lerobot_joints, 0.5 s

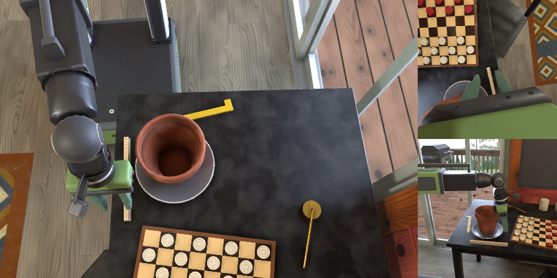R joints -10 119 -2 -79 11, 731 109 127, 20 0 -98, -1 -100 0, 41. Torso joints 638. Camera 896 286 896, -36 4 -93, 10 100 1
{"j1.pos": -9.9, "j2.pos": 119.3, "j3.pos": -2.1, "j4.pos": -78.8, "j5.pos": 10.6, "grip.pos": 37, "t1.pos": 638.4}

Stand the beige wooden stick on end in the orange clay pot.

{"j1.pos": -9.8, "j2.pos": 119.8, "j3.pos": -2.0, "j4.pos": -78.8, "j5.pos": 10.6, "grip.pos": 37, "t1.pos": 580.4}
